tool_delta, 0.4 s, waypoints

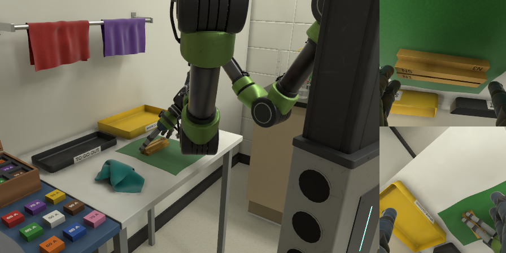R 26 347 1296, -15 98 10, 42 15 -90, 126, tips 0 -75 146, 12 74 147, -12 74 147. L -123 509 1130, -46 83 32, -54 2 -84, 126, tips 0 74 146, 12 -75 146, -12 -68 149. Base. Camera 549, 1 37 93, 100 -2 0

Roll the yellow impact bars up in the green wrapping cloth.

R500500500t500500500i500500500m500500500 L491500483500499514500t500500500i500501500m500495498
